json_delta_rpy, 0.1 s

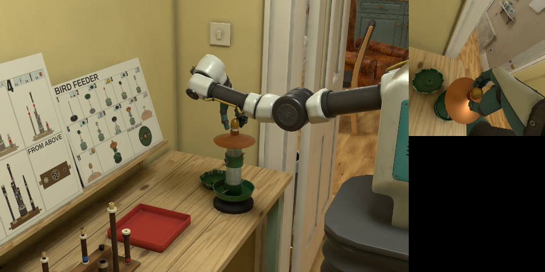R 576 -424 1048, 0 0 -100, -47 -88 0, 33, tips 15 23 124, 24 71 125, 6 71 125, -10 40 65, -21 39 59. Base. Camera -52 1034 1623, 42 -83 -36, -89 -45 0

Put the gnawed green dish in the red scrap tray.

{"arm": {"position": {"x": -0.1, "y": 0.1, "z": 2.5}, "rotation": {"roll": 0.0, "pitch": 0.0, "yaw": 0.7}, "grip": 0.54, "thumb": {"thumb_x": 0.1, "thumb_y": -1.6, "thumb_z": 0.0}, "index": {"index_x": -0.1, "index_y": 1.9, "index_z": 0.0}, "middle": {"middle_x": 0.1, "middle_y": 1.5, "middle_z": -0.1}}}
